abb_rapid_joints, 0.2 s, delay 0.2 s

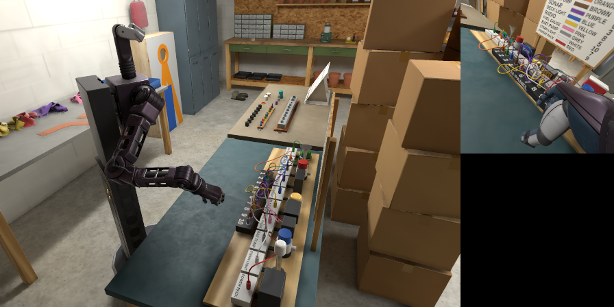R joints -50 22 69 107 77 -64 -11, 145 -510 115, 16 24 -96, 84 -54 0, 35, tips 13 7 104, 13 72 105, 6 37 63, -8 34 55, -18 33 50. Torso joints 741. Base. Camera -296 -1275 838, 49 71 -50, 82 -58 -2
MoveAbsJ [-49.6,22.2,68.8,107.2,76.8,-64.4,-11.3], vmax, fine, tool0;
g_MoveTo 35.2;
Set_thumb [12.7,6.7,104.2];
Set_index [12.8,72.2,105.0];
Set_middle [5.7,36.8,62.6];
Set_ring [-7.9,34.3,54.9];
Set_little [-18.1,32.5,50.4];
Set_torso [740.5];
Set_base [0.0,0.0,0.0];

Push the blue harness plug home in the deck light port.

MoveAbsJ [-49.3,16.5,75.3,96.6,90.3,-66.3,-15.5], vmax, fine, tool0;
g_MoveTo 35.1;
Set_index [12.8,71.9,104.9];
Set_middle [5.7,36.8,62.7];
Set_little [-18.0,32.5,50.5];
Set_base [0.0,-0.1,0.0];
